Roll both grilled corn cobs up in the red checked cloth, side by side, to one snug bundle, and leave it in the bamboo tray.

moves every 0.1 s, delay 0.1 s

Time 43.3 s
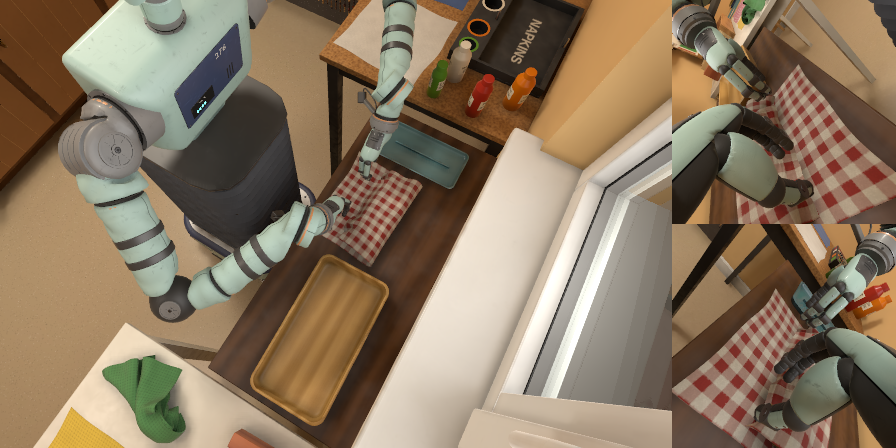C570 R495732345506600498558498581035t513515605i518563606m504563605e417702291 L518732382505600496545502589035t513485605i517437606m504437605e530671474

R480509509504499506500e490506503 L484508516
R487506506502499502500 L489506508501501502500
R494503503 L494503504
hold
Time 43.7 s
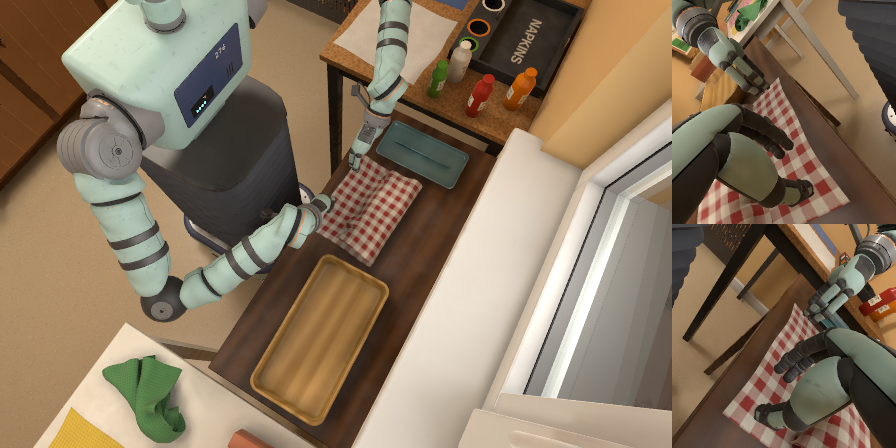C570 R489736348501600502557498582035t513515605i518563606m504563605e414704292 L513735387499600498545502589035t513485605i517437606m504437605e529672477

hold
hold
R500506502 L500507499
R500513503 L501514499500501500500
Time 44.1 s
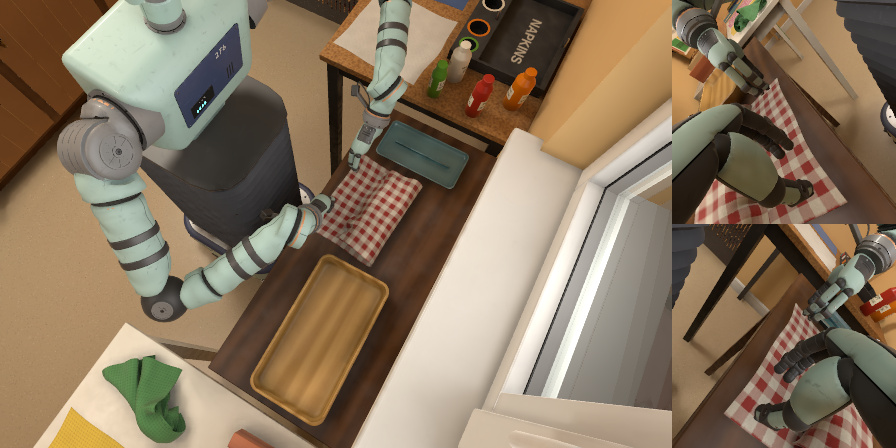C570 R489737348501600502557498582035t513515605i518563606m504563605e414704293 L513737386499600498546502589035t513485605i517437606m504437605e529673476

R500513502 L501514500500502499500
R500510502 L501511500
R500507501 L500507500
R499503500 L499504500500500500500
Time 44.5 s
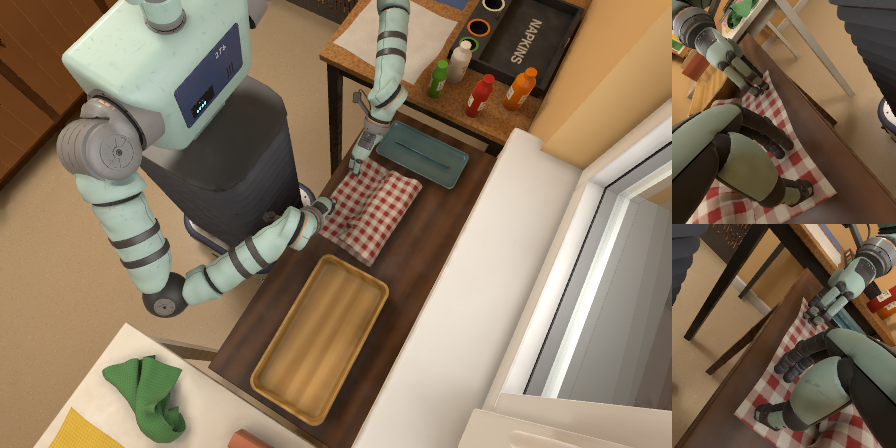C570 R489742349501600502557498582036t513515605i518563606m504563605e413707295 L514742386500600498547502588035t513485604i517437606m504437605e528676475

R499502500t500501500
hold
Li501499499
hold
R500502500t501503500i500496500m500497500 Lt500497500i500504500m500503500
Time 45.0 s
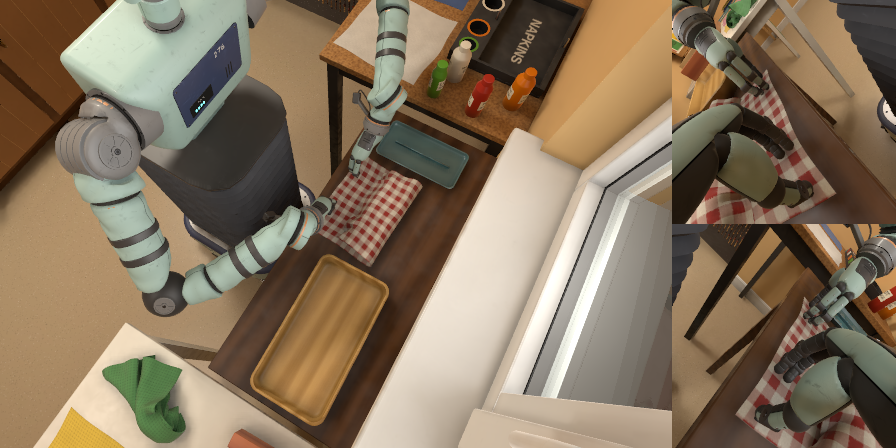C570 R489742349501600501557498582035t512515604i518563606m504563605e413707295 L514742386500600499547501588035t513485604i518437605m504437605e528676475

R500502501t501505500i500494500m500495500 L499503499t500495500m500505500
R501502501 L498503498m500505500
R501502502i500493500m500495500 L498503498t500499500i500505500m500505500
R501502502t500505500i500493499m500495500 L498503498i500506500m500506500
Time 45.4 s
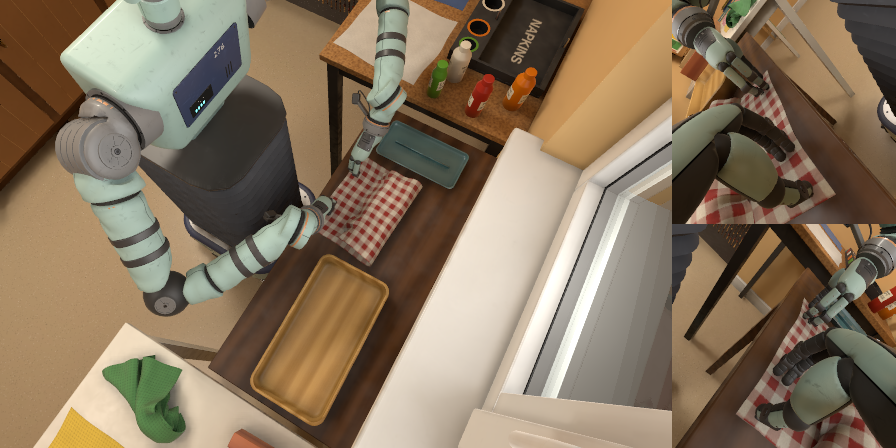C570 R490742350501600501557498582029t512516605i518559606m504558605e414707295 L514742386500600499547501588031t512485604i518441606m504442606e528676474

R501502502t500505500i500493499m500495500 L498503498i500506500m500506500
R501502502t500506500i500492499m500495500 L498503498t501499500i500506500m500506500
R501502502m500495500 L498503498i500507500m500506500
R501502502t501507500i500496500m500495500 Li500506500m500506500
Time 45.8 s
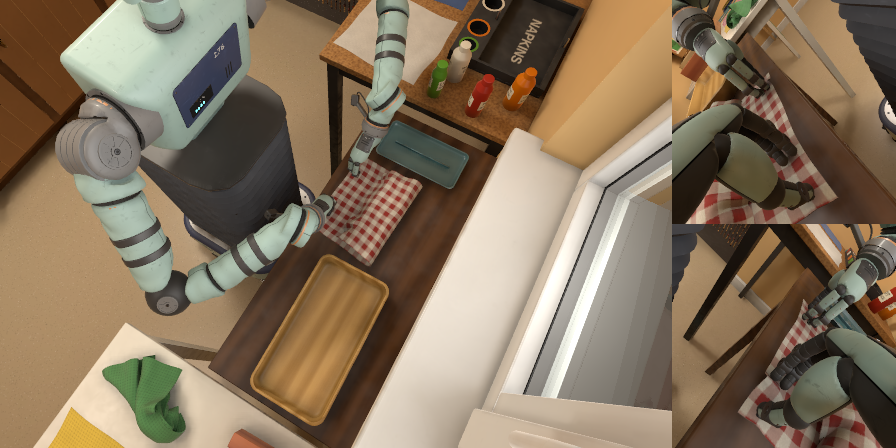C570 R490742350501600501557499582020t512519605i518551605m504552605e415707296 L513742384500600499547501588027t512487605i518447606m504448606e529677473

R501502503t501507500i500496500m500495500 L498503499i500507500m500506500
R502503503t501502499i500496500m500495500 L498503499i500507499m500506499
R502503503i500495500m500495500 L498503499i500507499m500506499
R501503503i500495500m500495500 L499503499i500507499m500506500
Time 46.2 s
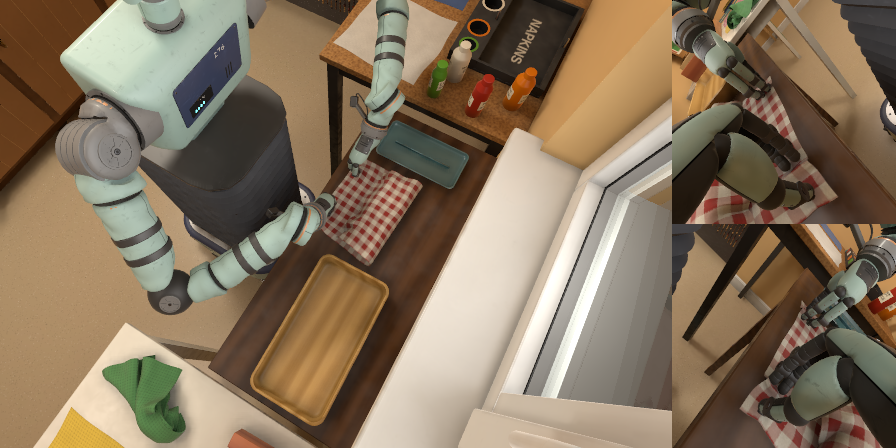C570 R491742351501600501557498582014t512520605i518547605m504546605e416707296 L512742384499600499547501588021t512488604i518454606m504455605e529677473

Rt500502500i500495500m500495500 L499503499m500505500
Ri500495499m500495500 Li500506499m500505500
Ri500495499m500495500 Lt500491499m500501499
Rt501506499i500498499m500499499 Lt501482498i499508497m500504498
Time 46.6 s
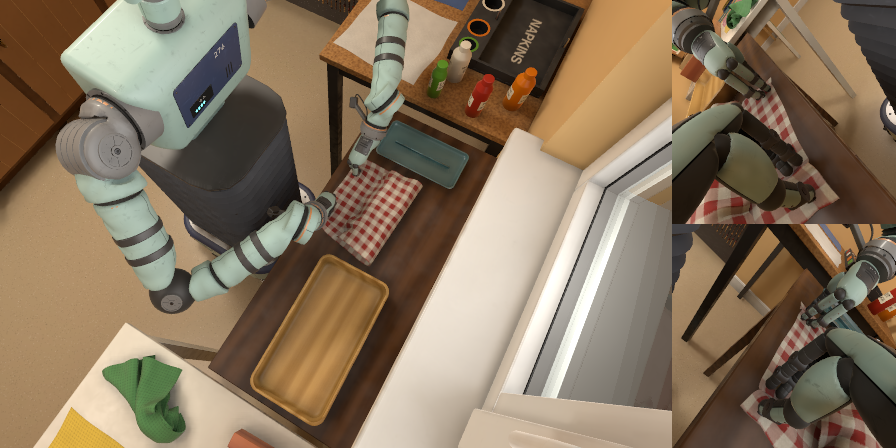C570 R491742352501600502557498582008t512520605i518541605m504541606e416707296 L512742383500600499547501588015t512488604i518461604m503459606e529677472

Rt501514497i499494498m500496498 Lt502475495i499510495m501507496
Rt502521494i498489495m500494496 Lt502475494i498511494m501508496
Rt502521493i498489494m500492496 Lt502482495i499510495m501508497
Rt502516494m501492496
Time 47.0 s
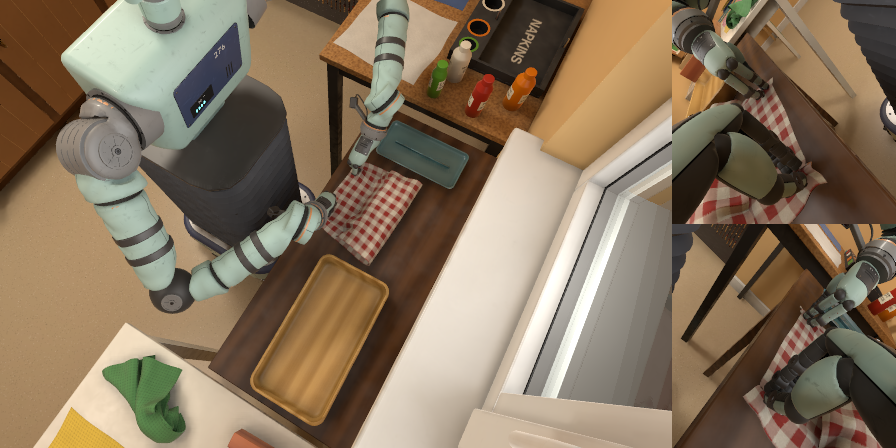C570 R491742352501600502557498582000t512531603i519536603m503540605e416707297 L512742383500600499547501588000t512476603i517464603m506462604e529677472

Rm501492497 Lt502483495m498507497
R499500499499499500500i498491495m501492497 L500501501t502481494
R500493498499498500500 L501494501500503500500
R502485496500497500500 L503486499500505500500
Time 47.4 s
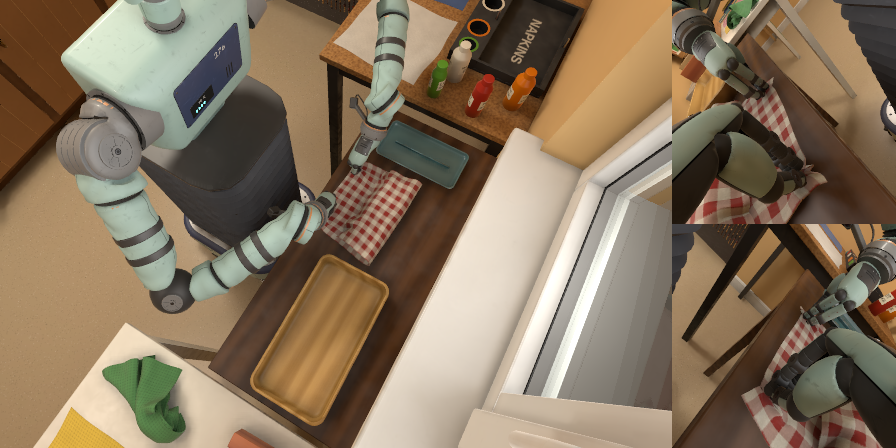C570 R492741352501600501556498583000t510535601i517534602m506539605e417707296 L512741383500600499549501587000t511474604i517464603m506464604e529677472

R504481496500497500500 L504481497500505500500t503482494
R504481497 L504481497500503500500
R503484498 L503485498
R502489499e505498500 L502490499
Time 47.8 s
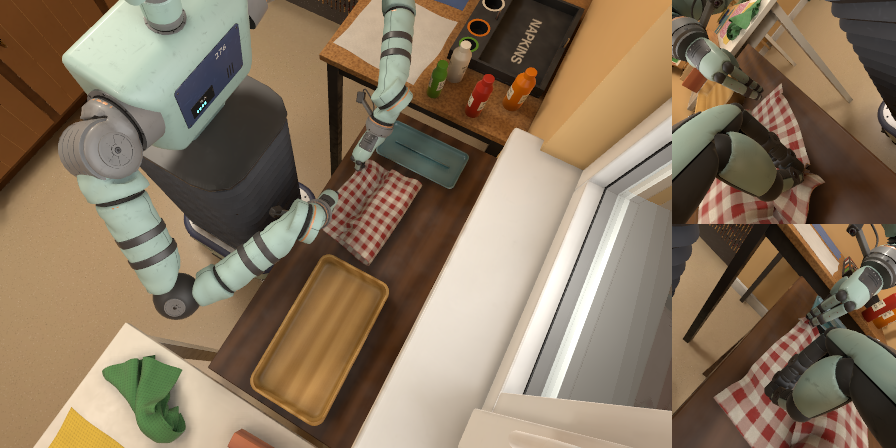C570 R494734350501600501554499584000t510535601i517534602m506539606e421702293 L515734382499600499553502585000t511471603i517467602m506464604e531673471

Ri499495497m498496495 L500494499
Rt504508497i500497498m497497496
Rt503499500i501503501m497500498
Rt502494502i500506502m498501500
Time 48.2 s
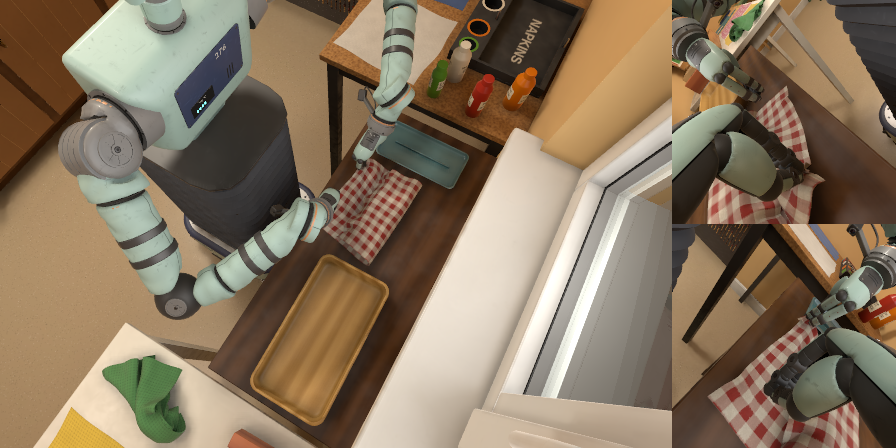C570 R494733350501600501554498584000t510537601i519535603m503541605e421703293 L515733381499600499553502585000t511471603i517467602m506464604e531672471

R498499501t501493502i500505502 L499500501
R495501503501501500500t501491503i501508503m500506501 L496505503500498500500
R492503504501503500500t501486502i502516503m500512501 L493509505500496500500
R492504504500503500500t501484502i501519502m500521502 L492511505500496500500
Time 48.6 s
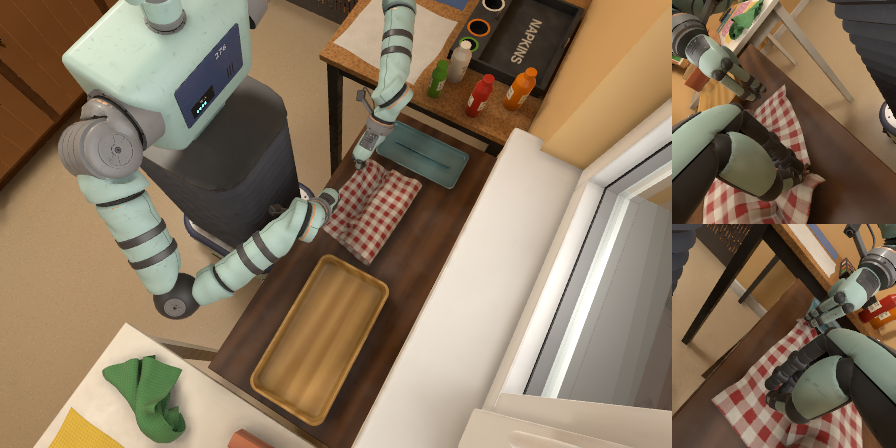C570 R492734351501600502556498583006t511527603i519545606m503546606e419704294 L514736383499600499550502586000t511471603i517467602m506464604e530673472

R493505503i500518500m500515500 L494511503500497500500
R496504502500501500500i499512499m500511499 L496511502
R498504501i498506499 L498509501500499500500
R499503500t501499500 L499506500
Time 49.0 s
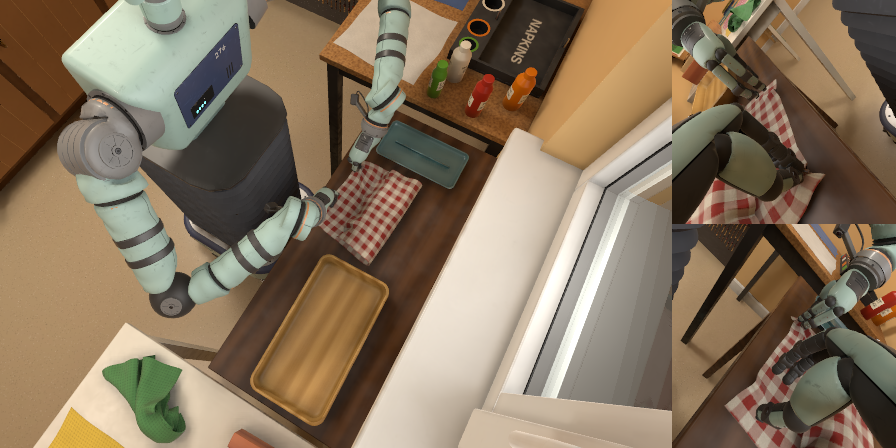C570 R491736352501600502557498582034t512515604i519562606m503562605e417705294 L512741384499600499548502588000t511471603i517467602m506464604e529676473

R499501500t501500500 L499504500
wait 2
Rm501500500
hold
R499500500
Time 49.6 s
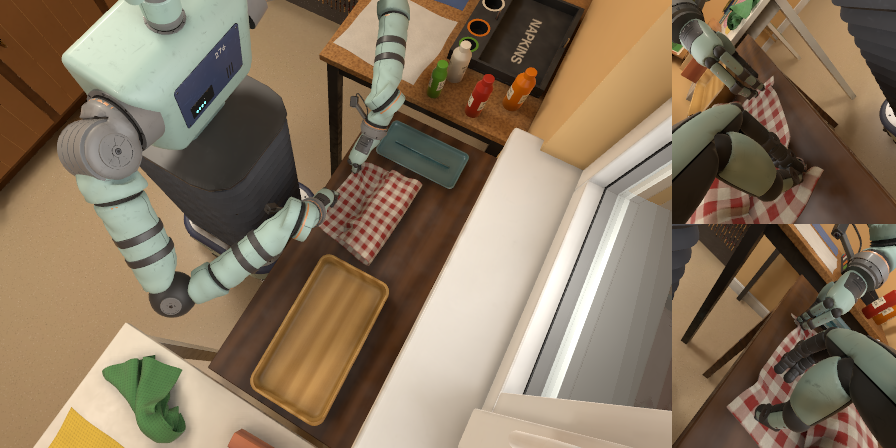C570 R491737352501600502557498582035t513515604i518563606m504563605e417705295 L512742384499600499547502588000t511471603i517468602m506464604e529677473

R500505501
R501510502
R501510501
R500509501
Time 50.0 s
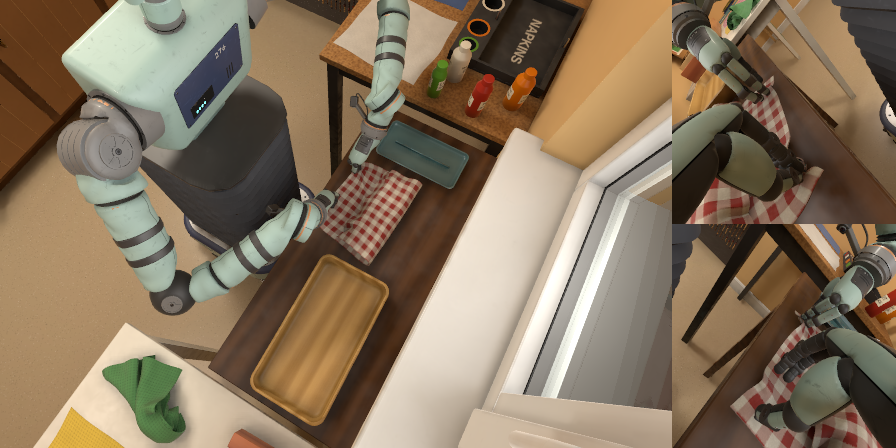C570 R491741352501600502557498582035t513515604i518563606m504563605e416707296 L512742384499600499547502588000t511471603i517468602m506464604e529677473

R499506501
R499503500
hold
hold
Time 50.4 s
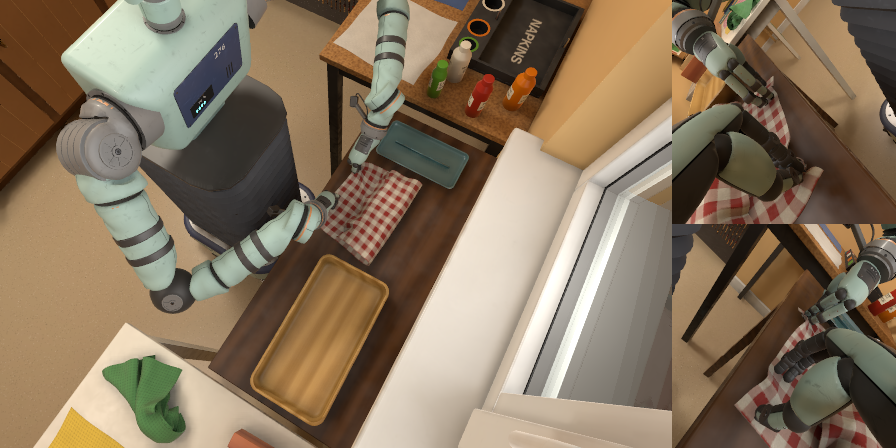C570 R491742352501600502557498582036t512515604i518563606m504563605e416707297 L512742384499600498547502588000t511471603i517468602m506464604e529677473

R500503501t500505500i500494500m500495500
R501503502
R501503502t501500500i500494500m500495500
R500503502i500493500m500495500
